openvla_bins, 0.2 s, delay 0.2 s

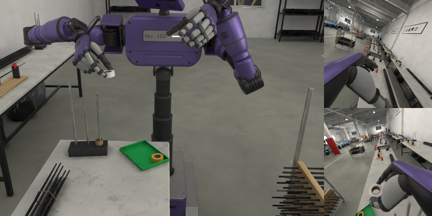R -291 -193 1647, 68 72 11, -25 37 -89, 36, tips 26 39 217, 26 124 219, 11 79 109, -18 75 98, -39 73 89. L 67 -337 1420, -82 57 -7, -27 -27 92, 168, tips 26 18 216, 37 -182 218, 7 -183 219, -22 -184 213, -49 -181 180. Camera 978, 1 -92 -39

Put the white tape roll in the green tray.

157 151 132 128 124 128 32 128 128 128 128 128 128 128 128 128 128 128 128 128 128 128 128 128 128 128 128 128 255 128 128 128 128 128 128 128 128 128 128 128 128 128 128 128
